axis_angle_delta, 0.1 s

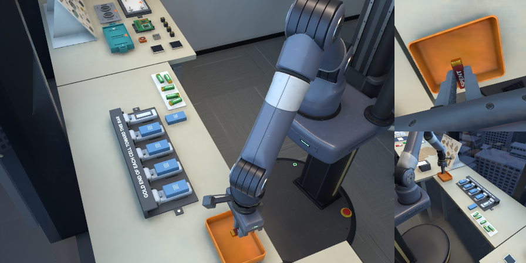R 505 196 70, -1 -1 -100, -21 -98 1, 15. Base. Camera 863 532 933, -38 -57 -73, -83 55 0

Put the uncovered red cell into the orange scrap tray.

position: 0.1 3.7 -0.6; rotation: 0.99 -0.07 0.10 0.4; gripper: 1.0
base: 0.0 0.0 0.0
